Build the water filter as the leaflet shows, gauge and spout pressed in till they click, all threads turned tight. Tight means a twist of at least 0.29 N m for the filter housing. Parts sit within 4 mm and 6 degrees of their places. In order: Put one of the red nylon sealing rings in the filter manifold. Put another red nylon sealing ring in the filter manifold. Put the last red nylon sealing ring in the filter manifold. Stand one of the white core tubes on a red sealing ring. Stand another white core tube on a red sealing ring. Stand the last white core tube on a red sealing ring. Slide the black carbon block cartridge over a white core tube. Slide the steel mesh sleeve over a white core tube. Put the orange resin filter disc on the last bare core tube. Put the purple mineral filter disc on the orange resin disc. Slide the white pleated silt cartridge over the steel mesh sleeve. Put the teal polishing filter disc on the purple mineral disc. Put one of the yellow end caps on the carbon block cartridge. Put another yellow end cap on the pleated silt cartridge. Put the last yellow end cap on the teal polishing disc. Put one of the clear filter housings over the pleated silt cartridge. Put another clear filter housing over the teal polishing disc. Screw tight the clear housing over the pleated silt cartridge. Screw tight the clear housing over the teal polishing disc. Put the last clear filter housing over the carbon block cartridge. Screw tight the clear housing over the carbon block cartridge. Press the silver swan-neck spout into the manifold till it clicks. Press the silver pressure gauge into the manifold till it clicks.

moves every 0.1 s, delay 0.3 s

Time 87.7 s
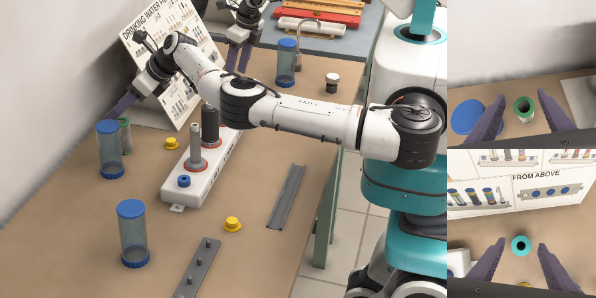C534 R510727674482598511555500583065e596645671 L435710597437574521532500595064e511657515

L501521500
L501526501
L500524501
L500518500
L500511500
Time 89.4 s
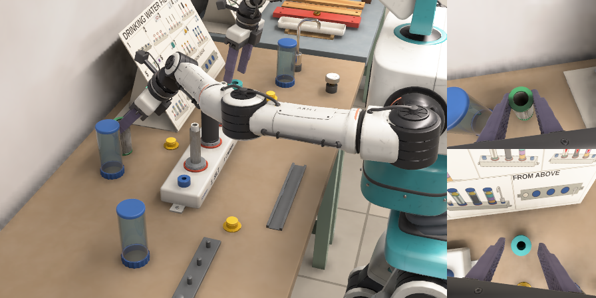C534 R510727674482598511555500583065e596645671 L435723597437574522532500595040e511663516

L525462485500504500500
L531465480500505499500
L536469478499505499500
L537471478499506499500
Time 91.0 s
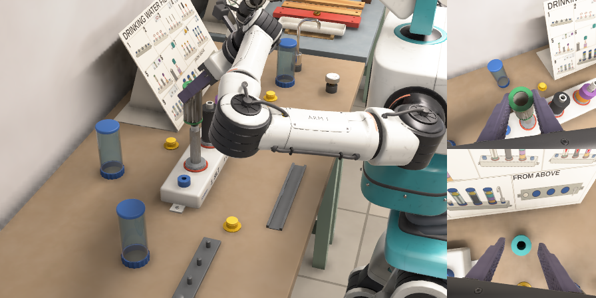C534 R510727674482598511555500583065e596645671 L483682568444574537555500584040e507641469

hold
hold
hold
L499500501
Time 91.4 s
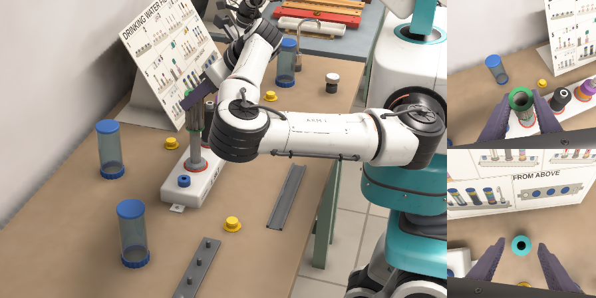C534 R510727674482598511555500583065e596645671 L483686568444574537555500584040e507642469

L499501501
L500502501
L500502500
L500502500
L500503500
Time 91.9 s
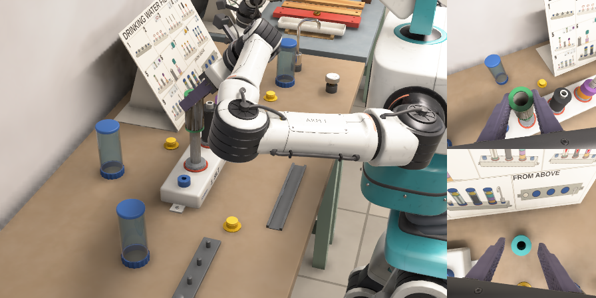C534 R510727674482598511555500583065e596645671 L483687568444574537555500584040e507643470

L500504500
L500504500
hold
hold
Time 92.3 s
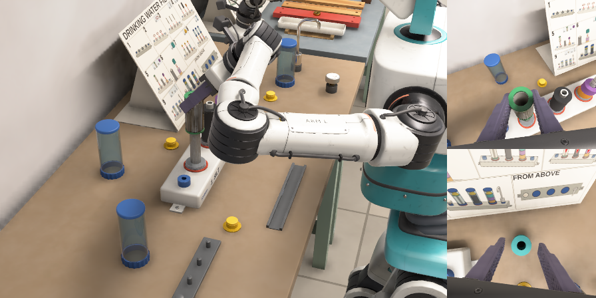C534 R510727674482598511555500583065e596645671 L483688568444574537555500584040e507643470

L500500500
hold
L500502500
L500511500
L500522500e499508499
L500530500
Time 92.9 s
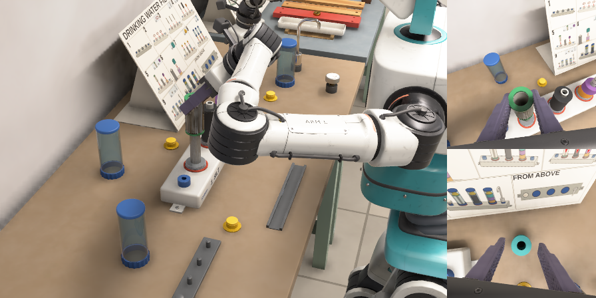C534 R510727674482598511555500583065e596645671 L483689568444574537555500584040e507644470

L500532500
L500531500
L500527500
L501519500
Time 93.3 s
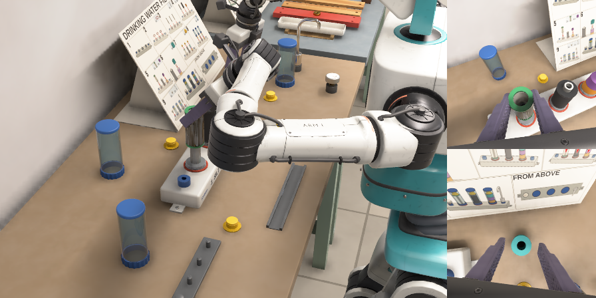C534 R510727674482598511555500583065e596645671 L483699568444574537555500584040e506647470

L500511499
L500505499
L500501500
hold
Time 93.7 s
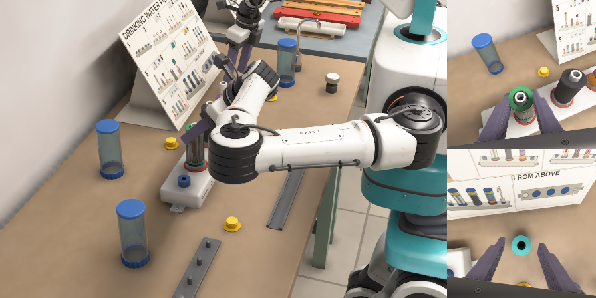C534 R510727674482598511555500583065e596645671 L483709568444574537555500584040e506654470

hold
R500514500e496502499
R500527501e495506499
R500525501
R500516501
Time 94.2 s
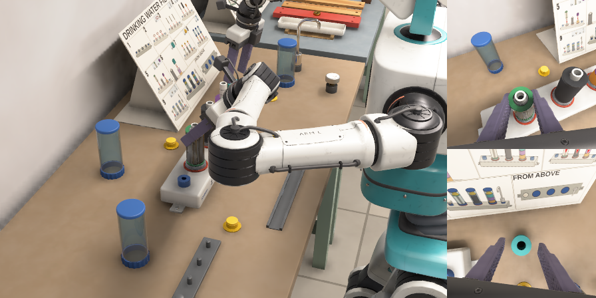C534 R510727674482598511555500583065e596645671 L483710568444574537555500584040e506655470

R500508500
hold
hold
R500500500500500500460 L500501500500500500514
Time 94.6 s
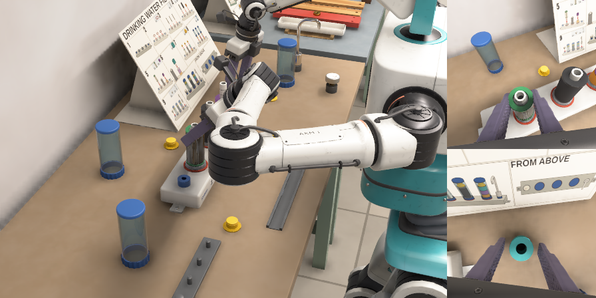C534 R511737674482598511555500583065e594648670 L483710568444574537555500584040e506655470

R500500500500500500460
R500500500500500500460
R500500500500500500460
R500500501500500500490
R500500500500500500490
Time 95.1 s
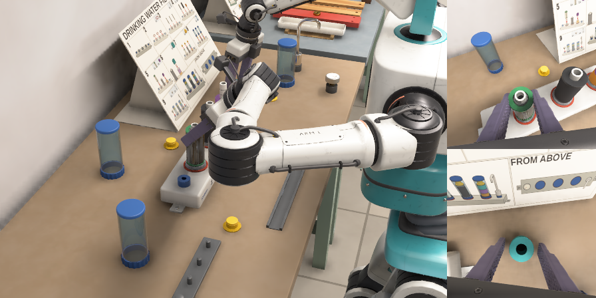C534 R511737674482598511555500583054e594648670 L483710568444574537555500584040e506655470

R500497500500500500490 L500497500
R499485499 L500484500
R499472497 L500470499e501482497
R498465488500497500500 L503463494499500499500e503475495
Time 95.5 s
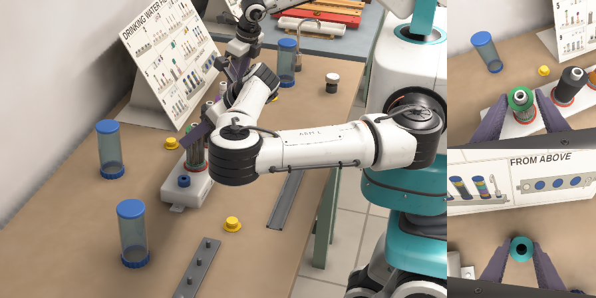C534 R511737674482598511555500583042e594648670 L483710568444574537555500584054e506655470

R497464478500494499500 L506465487498500498500
R495467469500492499500 L512487475496500493500
R494470462500490500500e494484495 L517510466493500489497
R494473458500489500500e490484493 L519523461492500488500
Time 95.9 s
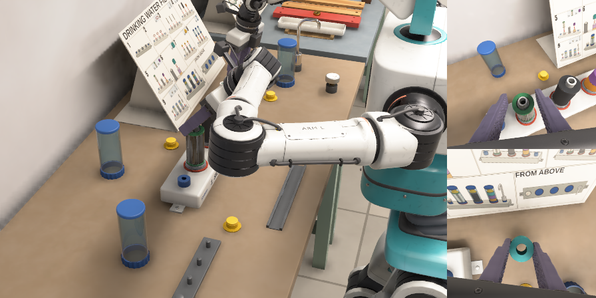C534 R510727672482598511554501584042e595645671 L483699567444574537555500584054e506648469

R494473458500489500500e489485492 L521527459492500488496
R494474459499489499500 L522528458492500488500
R494473459499490499500 L522527458492500487500
R494473459500490500500 L522528457491500487500
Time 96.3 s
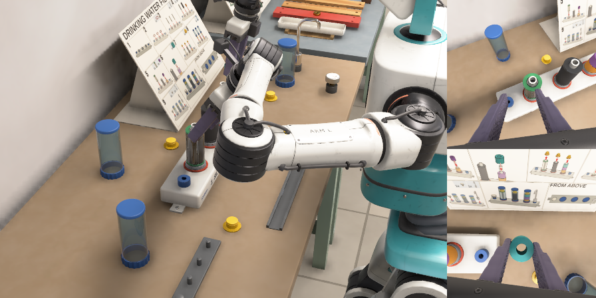C534 R508713657481598509541500591042e593638668 L490700554455584530555500583054e509646459

R494473459500489500500 L521527459491500488500
R494473458499489500500 L517528466493500490500
R494475460499490500500 L513531474495500492497
R494486464500490500500e485489485 L508531484497500495500
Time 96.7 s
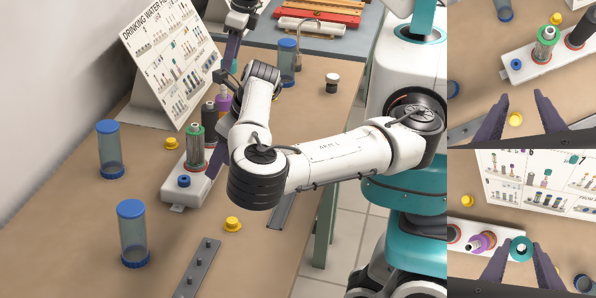C534 R505701638480598506526500597042e587632664 L499712535471594519555500583050e514650447

R495500470500492500500e487494488 L503527494
R497513482500496500500 L501516498
R499519493 L500505500
R500513499
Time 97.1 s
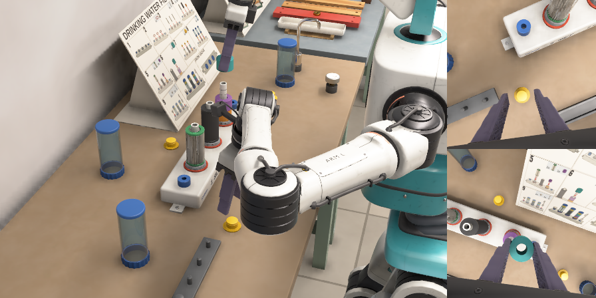C534 R502691621480598502510500599042e581627658 L505725523483598512555499583047e518655440

R500504501
hold
hold
R500501500
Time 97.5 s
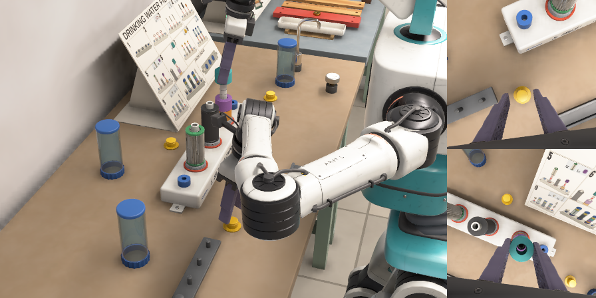C534 R501697616480598502506500600042e578628656 L506730523483598512555500583047e519657440

R500502500
R500503500
R500504500
R500505500
R500505500
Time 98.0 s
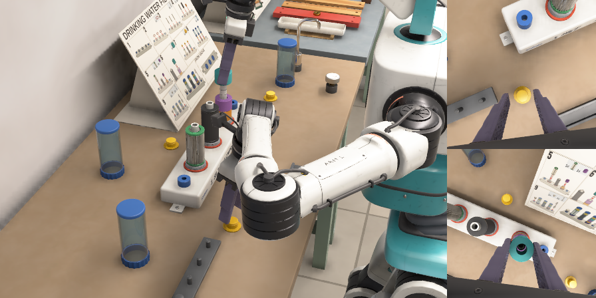C534 R501698616479598502507500600042e578629656 L506730523483598512555500583047e519657440

hold
hold
hold
R500512500
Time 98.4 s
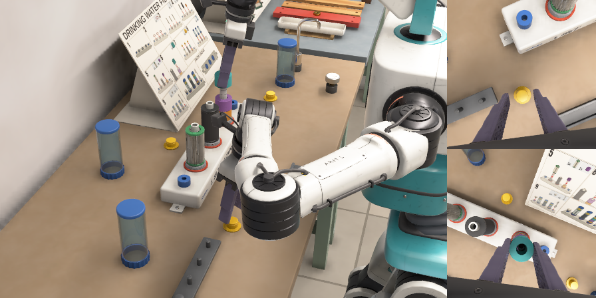C534 R501700616480598502507500600042e578630657 L506730523483598512555500583047e519657440

R500524501
R501524500
R501515500
R500507500
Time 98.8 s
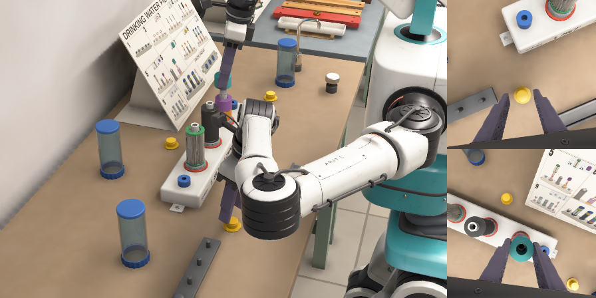C534 R501702616479598502507500600042e577630657 L506729523483598512555500583047e519657440

hold
hold
R500500500500499500514
hold
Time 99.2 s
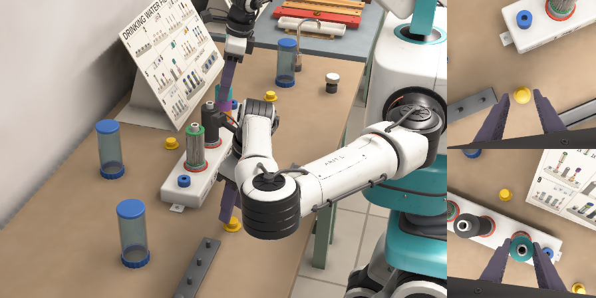C534 R502709616479598502507500600042e577634658 L506729523483598512555500583047e519657440

R500500500500500500500
hold
hold
hold
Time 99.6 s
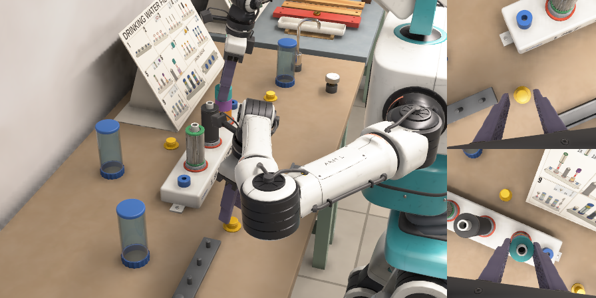C534 R502709616479598501506500600054e577634658 L506730523483598512555500583047e519657440

R500493500
R500479500
R495471498500501500500
R487472494500503500500
R477486490500505500497e483491481
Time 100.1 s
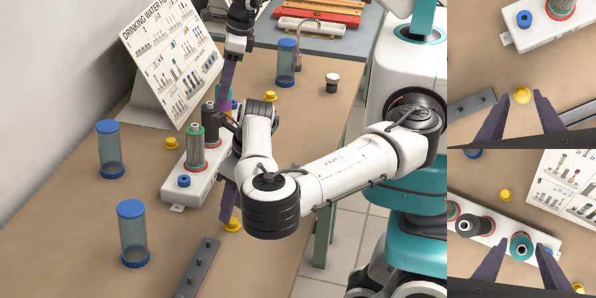C534 R502707616479598501506500600056e577633658 L506730523483598512555500583047e519657440

R470509487500507500500
R466524485500508500500
R465529485500508500500
R464530485500508501497
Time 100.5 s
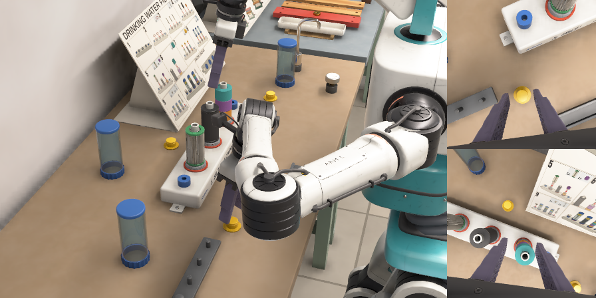C534 R494698613480598502512500599056e573629653 L506730523483598512555500583047e518657440

R464530485500508502500
R467532487500507502500
R472536489501506501500
R480536492501505501500
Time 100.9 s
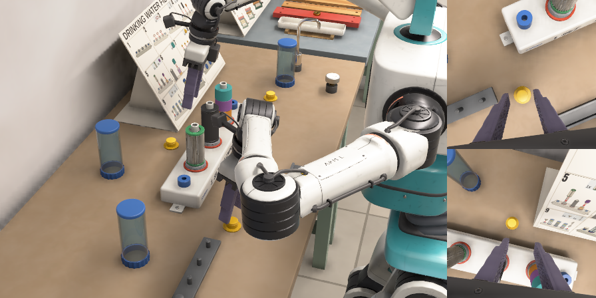C534 R479711606481598505524500597049e559635640 L506729523483598511555500583047e518657440

R489532495
R496522499
R499510500
hold
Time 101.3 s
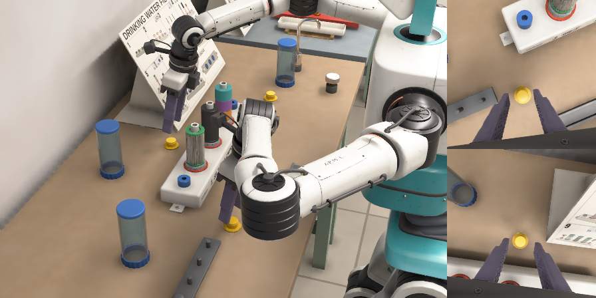C534 R468725602481598507532500595049e550646626 L506730522483598512555500583047e518657440

hold
R500510501
R500519501
R500519500
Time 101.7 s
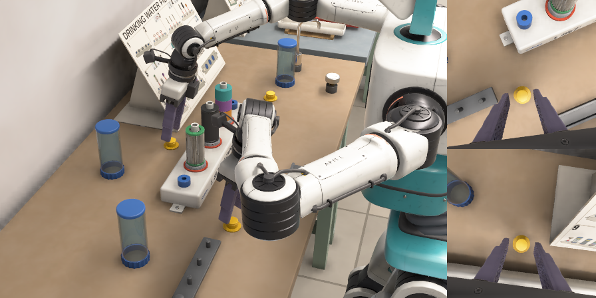C534 R468730602480598507532500595049e549649625 L506729523483598512555500583047e519657440

R500512500
R500506500
hold
hold
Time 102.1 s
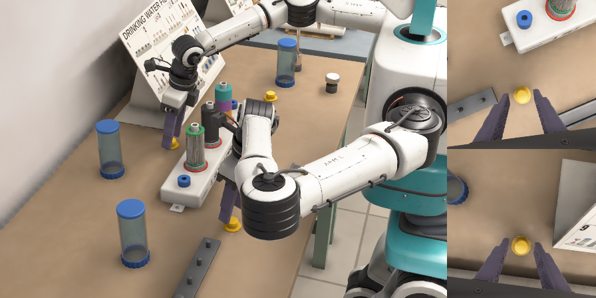C534 R468736602480598507532500595049e549652625 L506730523483598512555500583047e519657440

R500500500500500500460
R500500500500500500460
R500500500500500500460
hold
R501500500500500500460
R501500500500500500474
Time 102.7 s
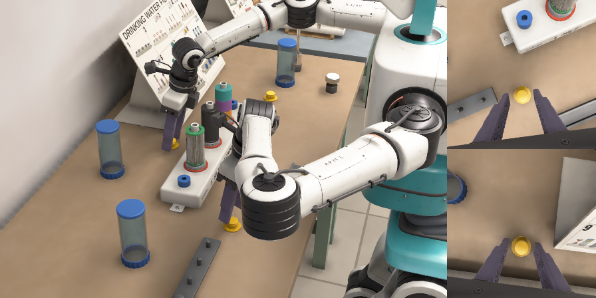C534 R468737602480598507532500595049e549653625 L506730523483598512555500583047e519657440

R500497501
R500485500
R501472499
R504461498
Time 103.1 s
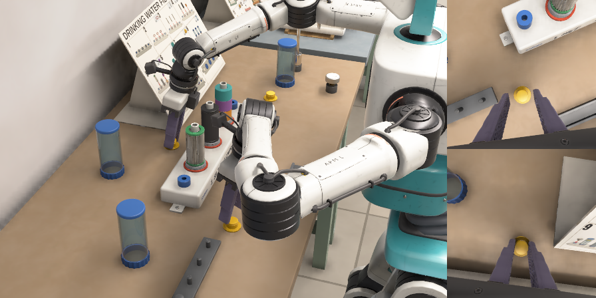C534 R468737602480598507532500595025e549653625 L506730523483598512555500583047e519657440

R507455497
R512453496500498499500
R517455493500496499500
R522458491500493500500e514470513
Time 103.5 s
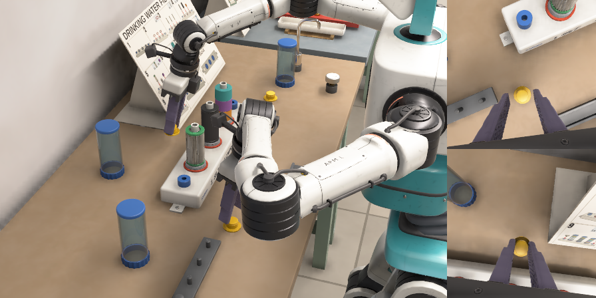C534 R469723602480598507532500595025e550647627 L506730523483598512555500583047e519657440

R526460490500490499500
R529463488499489499500
R531468486499490499500
R531480487500491499500
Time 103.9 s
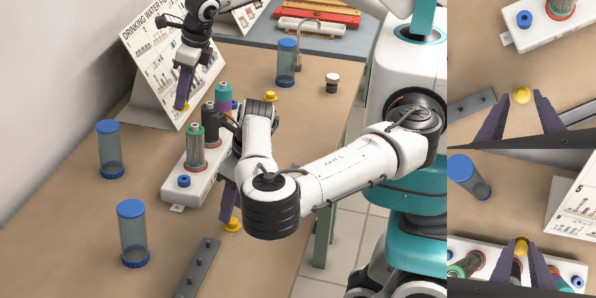C534 R477704598479598506524500597025e555634632 L506729523483598512555500583047e519657440

R528494489500492499500
R517509493500495499500
R506517497
R501513499
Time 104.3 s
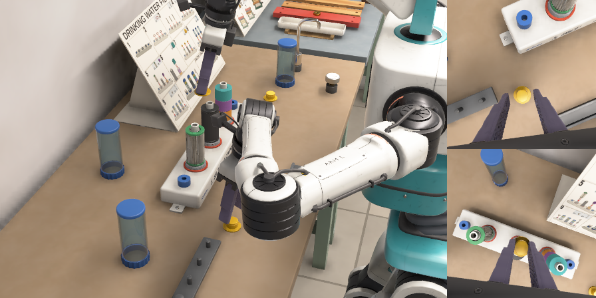C534 R491692593479598502509500600025e562626638 L506729523483598512555500583047e519657440

R500504500
hold
hold
R499502500
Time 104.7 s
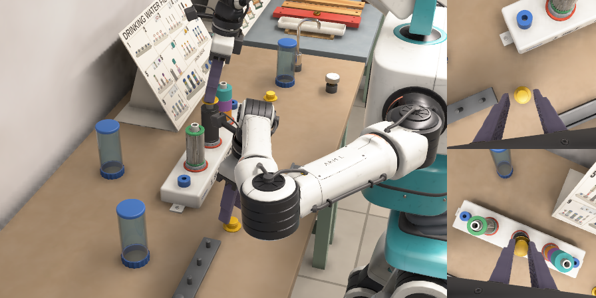C534 R494697591479598502506500600025e563627640 L506730523483598512555500583047e519657440

R498503500
R499504500
R500504501
R500505501
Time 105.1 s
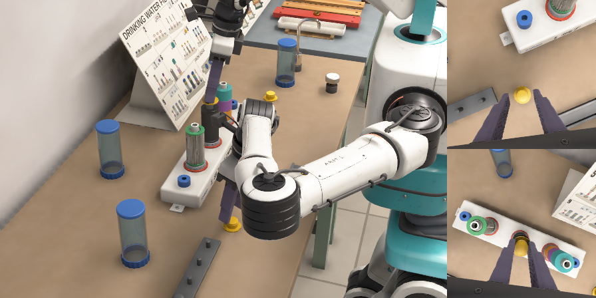C534 R493698591479598501506500600025e563627641 L506730523483598512555500583047e519657440

R500505500
hold
hold
hold
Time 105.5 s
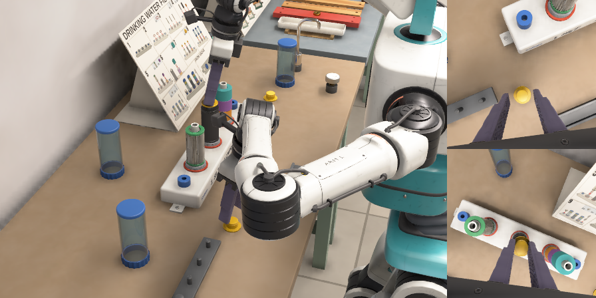C534 R493700592479598502506500600025e563628641 L506729523483598512555500583047e519657440

L500510500
R500500500 L500520501
R500503500 L501519501
R500506500 L500512500
R500505500 L500506500
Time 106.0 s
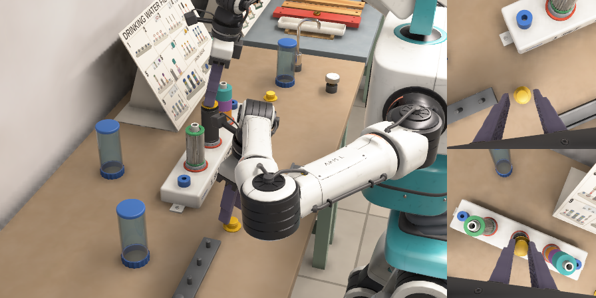C534 R493700592479598502506500600025e563628641 L506731523483598512555500583047e518658440

hold
hold
R500501500500500500513 L500499500500500500460
L500499500500500500460
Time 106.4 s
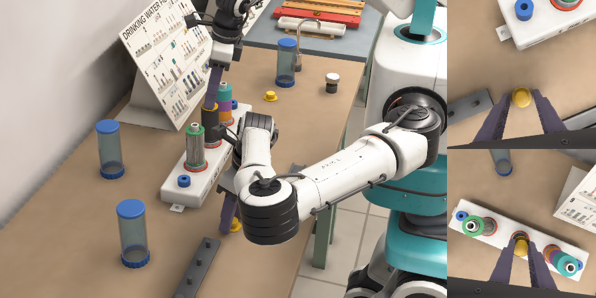C534 R493702591479598502506500600025e563629641 L506737523483598511555500583047e518661441

L500500500500500500460
hold
L500500500500500500474
hold
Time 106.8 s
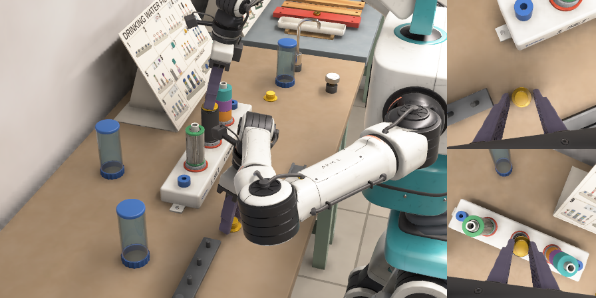C534 R493702591479598502506500600037e563629641 L506737523483598512555500583037e518661441

R500497500 L500498500
R500484500 L499486501e499489500
R501472502 L498472503e498485502
R507472511500503500500e503492501 L495463511e494484509
R513480522500506499503e517489514 L491461520
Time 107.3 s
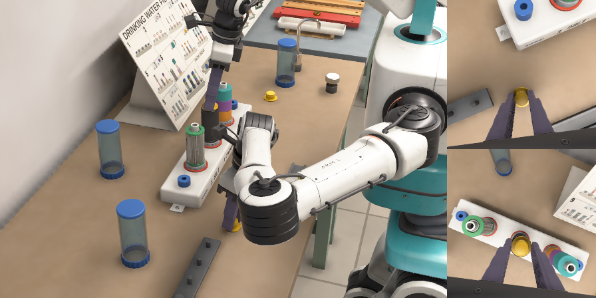C534 R493702591479598502506500600038e563629641 L506737523483598512555500583025e518660441

R519495533499509499500e524491522 L486464528
R523508540499512499500 L484467533
R524515542500514499500 L483469535
R524515542500514499500 L483470535
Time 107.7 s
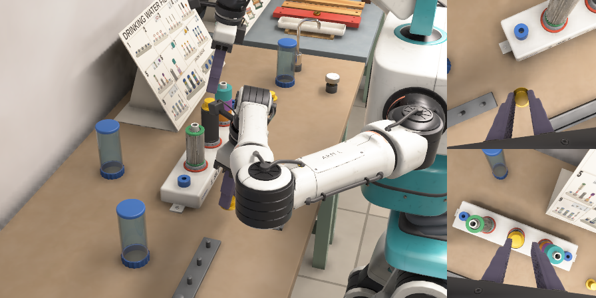C534 R496691596480598503511500599038e567624643 L503722527483598512555500583025e515653445

R525515542500513499500 L483470535
R525515542500513500503 L483469535
R525516542501513499500 L483469534500500501500
R525515542501513499500 L483471534
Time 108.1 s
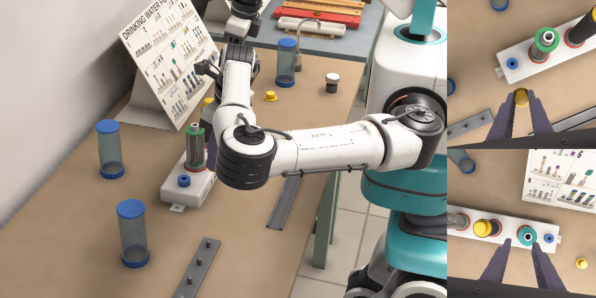C534 R507696614481598505530501595041e579626656 L496708542484598511555500583025e509647460

R525515542500513500500e532510517 L484481534
R525515543500513500503e533510515 L485493532
R525515542501513500500 L490507520
R524516541501514500500 L496517507
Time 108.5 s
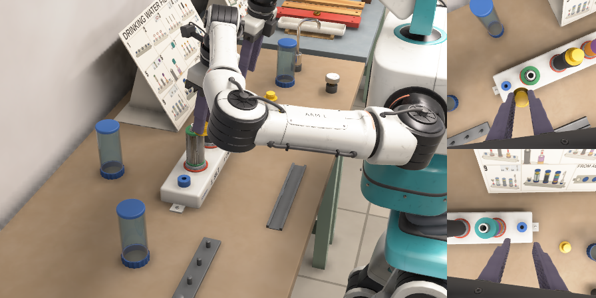C534 R518702633483598509549500587044e593631666 L489695558484598511555500583025e506640476

R521516535501514500500 L499514500
R517519529501514500500
R514528524501509500500
R512537521
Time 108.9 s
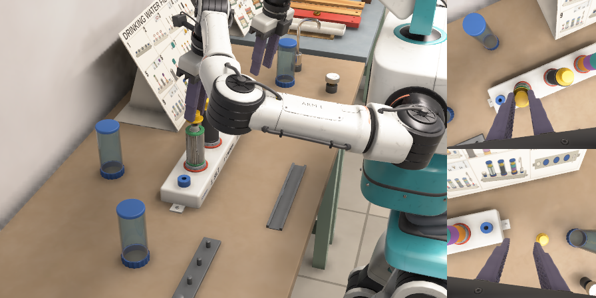C534 R529709651484598513565501576047e608637672 L485696567483598511555500583025e506641486

R508537513e505510502
R503530505
R500516501
hold
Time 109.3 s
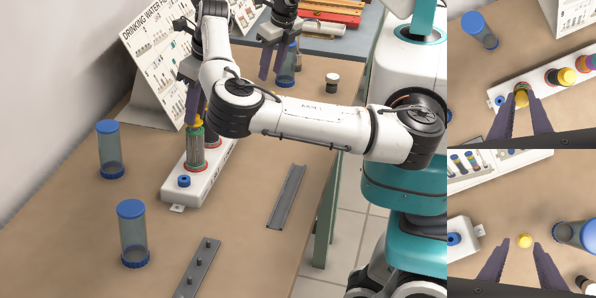C534 R535722663486598515575500566047e615644675 L485697567483598511555500583025e506641485

hold
hold
hold
hold
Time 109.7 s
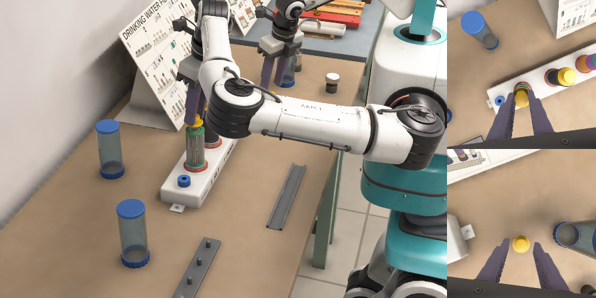C534 R536730664486598516575500566047e615645675 L485697567483598511555500583025e506641485

L500501500
L500503500
L500505500
L500506500
L501505500
hold
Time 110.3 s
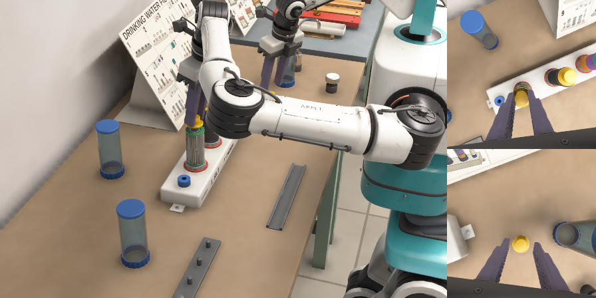C534 R536730664486598516575500566047e615645675 L485698567483598511555500583025e506642485

L500501500
hold
hold
R500511500
R500520500
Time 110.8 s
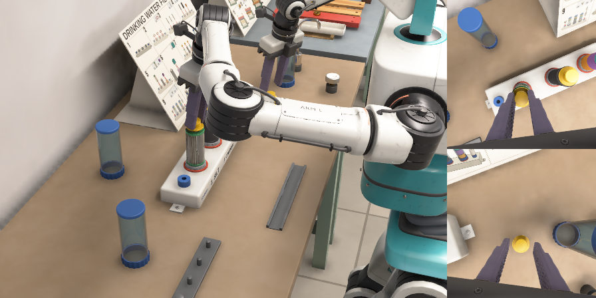C534 R536730664486598516575500566047e615645675 L485700567483598511555500583025e505643485

R500519501e498509501 L500503500
R500512500500500500460e499509501 L500506500500500500513
R500505500500500500460
R500501500500500500460
